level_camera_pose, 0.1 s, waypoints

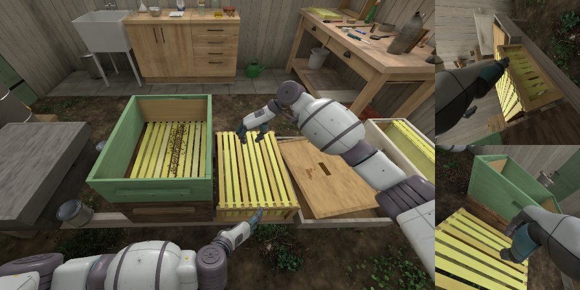R 149 565 529, 0 100 4, -100 0 -2, 38, tips 21 29 153, 30 87 155, 6 87 155. L 47 706 243, -23 57 79, -97 -9 -22, 35, tips 72 -128 92, 37 -177 120, 6 -189 126. Base. Head 0 49. Camera 1419, 0 75 66, 100 0 0
R537641382500600504400500498038t500500500i500500500m500500500 L512676311477557579403491478035t500500500i500500500m500500500 B500500500 E500500

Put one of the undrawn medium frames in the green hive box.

R519655383500600501400500498038 L494696306471529591404491472036 B500501500 E499500
